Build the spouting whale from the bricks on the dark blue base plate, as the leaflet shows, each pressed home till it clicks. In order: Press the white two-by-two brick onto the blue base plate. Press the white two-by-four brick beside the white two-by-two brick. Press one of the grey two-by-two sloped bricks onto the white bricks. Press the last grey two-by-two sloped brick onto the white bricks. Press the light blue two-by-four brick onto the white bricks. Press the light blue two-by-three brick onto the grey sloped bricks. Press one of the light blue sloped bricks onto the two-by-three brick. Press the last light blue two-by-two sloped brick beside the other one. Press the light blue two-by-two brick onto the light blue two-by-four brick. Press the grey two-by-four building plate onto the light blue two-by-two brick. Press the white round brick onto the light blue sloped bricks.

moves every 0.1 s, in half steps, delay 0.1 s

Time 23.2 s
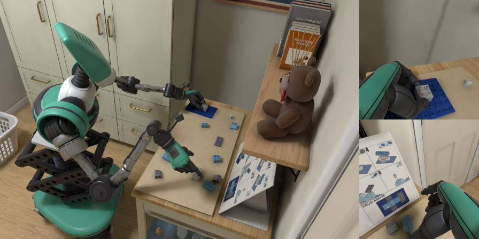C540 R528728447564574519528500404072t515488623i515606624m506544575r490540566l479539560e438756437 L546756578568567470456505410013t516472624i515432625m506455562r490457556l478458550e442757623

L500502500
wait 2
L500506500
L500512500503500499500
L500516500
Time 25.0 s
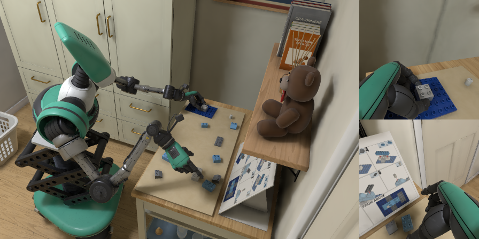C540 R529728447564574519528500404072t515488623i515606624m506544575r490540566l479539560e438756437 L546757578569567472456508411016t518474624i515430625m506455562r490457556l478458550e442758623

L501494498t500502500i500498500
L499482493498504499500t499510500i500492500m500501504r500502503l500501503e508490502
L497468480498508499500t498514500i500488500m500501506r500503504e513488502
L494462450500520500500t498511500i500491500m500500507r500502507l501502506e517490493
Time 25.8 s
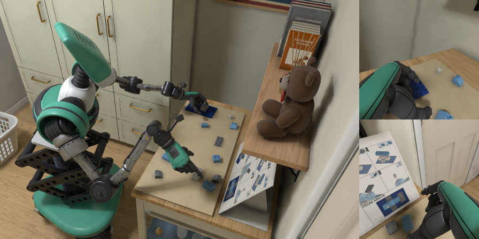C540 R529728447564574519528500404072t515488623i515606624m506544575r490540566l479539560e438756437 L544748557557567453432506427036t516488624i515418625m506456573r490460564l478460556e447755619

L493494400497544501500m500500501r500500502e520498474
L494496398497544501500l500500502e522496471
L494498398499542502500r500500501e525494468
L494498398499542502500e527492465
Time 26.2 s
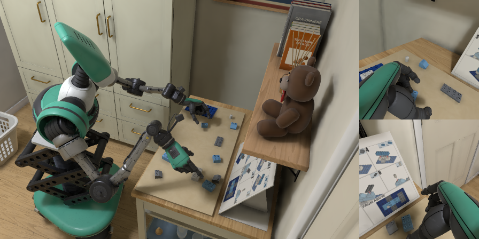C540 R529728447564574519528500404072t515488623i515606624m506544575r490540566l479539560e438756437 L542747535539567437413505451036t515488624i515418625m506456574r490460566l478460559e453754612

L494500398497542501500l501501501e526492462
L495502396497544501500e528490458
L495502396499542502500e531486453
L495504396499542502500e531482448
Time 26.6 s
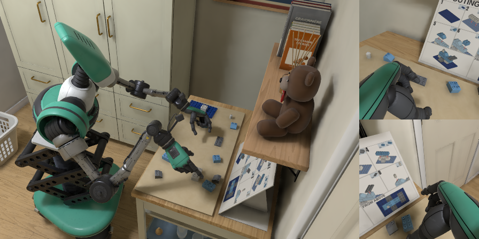C540 R529728447564574519528500404072t515488623i515606624m506544575r490540566l479539560e438756437 L540747512517567428402503481036t515488624i515418625m506456574r490460566l479461560e459752603

L493504395499542502500
L495506396499542502500
L495506396499540502500
L493508395499540502500
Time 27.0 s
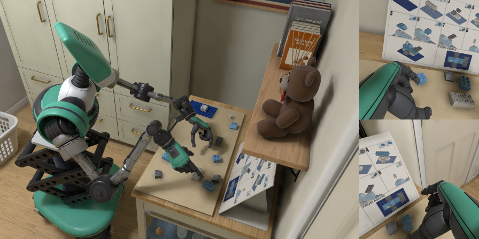C540 R529728447564574519528500404072t515488623i515606624m506544575r490540566l479539560e438756437 L539748490493567426401502511036t515488624i515418625m506456574r490460566l479461560e465747590

L493510400499538502500
L495510423499528502500
L496508451500516500500
L498506477500506500500
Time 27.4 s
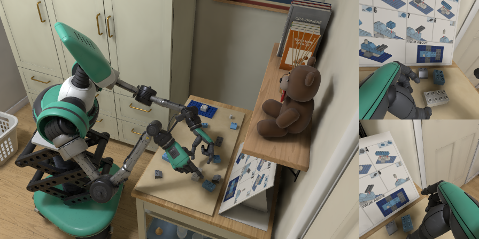C540 R529728447564574519528500404072t515488623i515606624m506544575r490540566l479539560e438756437 L537750473476567430405500532036t515488624i515418625m506456574r490460566l479461560e468741575

hold
L500500500500500500500
L501500503
hold
L498502499t500497500i500503500
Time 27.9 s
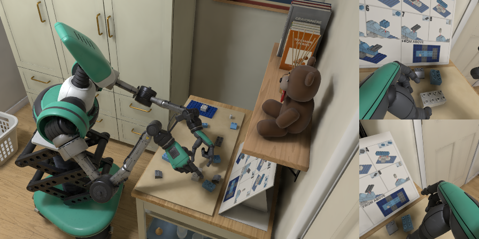C540 R529728447564574519528500404072t515488623i515606624m506544575r490540566l479539560e438756437 L537751473476567430406500533036t515488624i515418625m506456574r490460566l479461560e468741574

L496512487500502500500t500495500i500505500
L494524472500504500500i500505500
L491530466t500496500i500505500
L489528469t500496500i500505500e498496486
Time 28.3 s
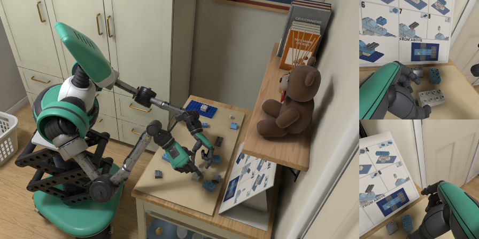C540 R529728447564574519528500404072t515488623i515606624m506544575r490540566l479539560e438756437 L536754469474567431406500535029t515484624i515423625m506456574r490460566l479461560e467741570

L491520478t500496500i500505500e502492496
L494510486t500496500i500505500e503492499
L496508494t500496500i500505500e502498501
Lt500496500i500505500
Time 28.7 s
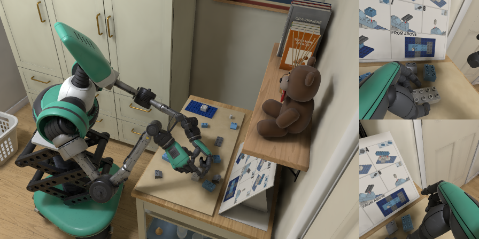C540 R529728447564574519528500404072t515488623i515606624m506544575r490540566l479539560e438756437 L534758464474567431406500535021t515479624i515429626m506456574r490460566l479461560e468740570

Lt500496500i500506500
Lt500496500i500506500
Lt500493499i501508498l500500499
L498498499t502477493i504523492m500500498r500500498l500500498
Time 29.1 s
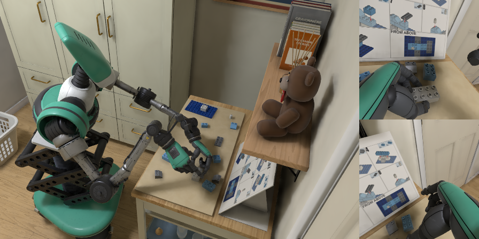C540 R529728447564574519528500404072t515488623i515606624m506544575r490540566l479539560e438756437 L534758465474567430406500535017t515477625i515433626m506456574r490460566l479461560e468740570

Lt504462485i507535483m500500497r500500497l501500497
Lt505458481i507538479m500500497r500500497
Lt505458480i508540478m500500497r500500497l501499497
Lm500500497r500500497
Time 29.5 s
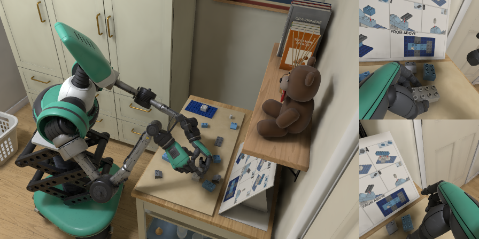C540 R529728447564574519528500404072t515488623i515606624m506544575r490540566l479539560e438756437 L534758464474567430406500535014t515474624i515435625m506456571r490460563l479461557e468740570

Lm500500497r500500497l500500498
L499498502t504460481m500500497r500500497l500500498
hold
Li509542478m500500497r500499497l500499498
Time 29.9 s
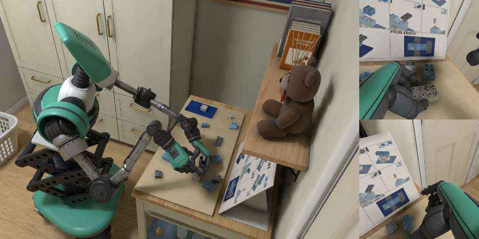C540 R529728447564574519528500404072t515488623i515606624m506544575r490540566l479539560e438756437 L534758465474567430406500535013t516473624i515433625m506456567r490460560l479461554e468740570

hold
Lm500500497l500499498
L498492508500498500500
L497480523500492500500m500499498r499499499l500499499
L499472551501482498500
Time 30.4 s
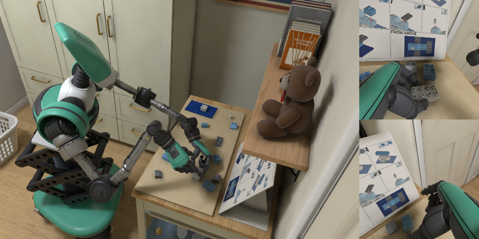C540 R529728447564574519528500404072t515488623i515606624m506544575r490540566l479539560e438756437 L534757466475567430406500534013t515473624i515433625m507456563r490459557l478459551e468740573

L496470581500470500500
L495472601498464499500t504461482r500498499
L496476608498462499500
L496480608500462500500
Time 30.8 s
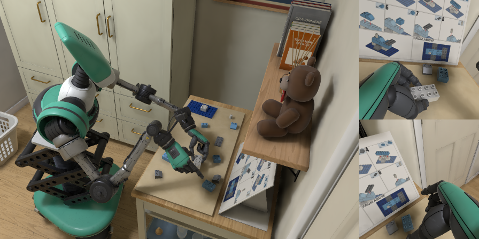C540 R529728447564574519528500404072t515488623i515606624m506544575r490540566l479539560e438756437 L534751483493567426401502512013t515473624i515433625m507455562r490458556l478459551e465746591

L496482608499462502500e475516575
L496484608499462502500e472512571
L498484609500462500500e471510566
L496488608500462500500e469510560
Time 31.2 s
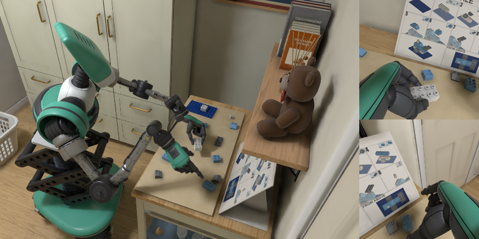C540 R529728447564574519528500404072t515488623i515606624m506544575r490540566l479539560e438756437 L534747506514566426401501483013t515473624i515433625m507455562r490457556l478458551e459750606

L496490608500460500500e469506556
L496492608502460501500e469502552
L498492609502460501500e470500550
L499494607500460500500e469498547
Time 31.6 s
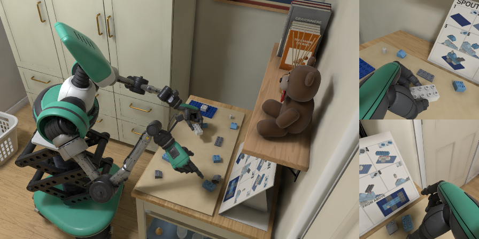C540 R529728447564574519528500404072t515488623i515606624m506544575r490540566l479539560e438756437 L534745529535566433410502456013t515473624i515433625m507455562r490457556l478458551e452751618

L499496607500460500500
L499498607500460500500
L498502609500460500500
L498504609502460501500e470490541
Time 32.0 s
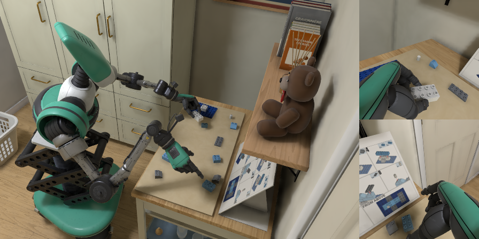C540 R529728447564574519528500404072t515488623i515606624m506544575r490540566l479539560e438756437 L534744552553565445427502432013t515473624i515433625m507455562r490457556l478458551e445750627

L499508607502460501500e472486537
L500518606500460500500e469492534
L500532601500462500500e467496530
L500540579502470501500
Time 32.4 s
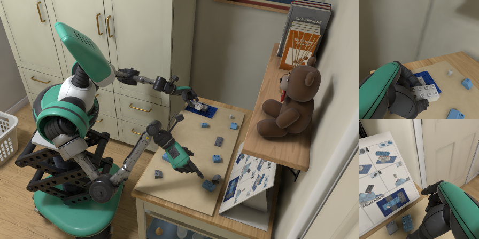C540 R528728447564574519528500404072t515488623i515606624m506544575r490540566l479539560e438756437 L534747575566564462449502414013t515473624i515433625m507455562r490457556l478458551e438748634

L499538545502482501500
L498530517
L500516504
hold
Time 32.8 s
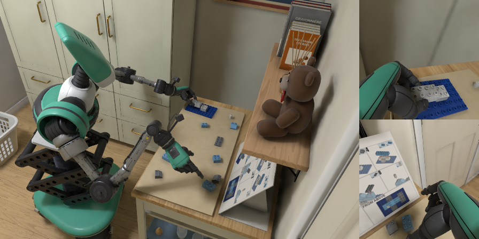C540 R529728447564574519528500404072t515488623i515606624m506544575r490540566l479539560e438756437 L534754584570565470459502409013t515473624i515433625m507455562r490457556l478458551e435749636

hold
hold
R510508507500508504500t500505501i500495501 L503500499
R521518515500520509500t500511502i500490502 L505502498
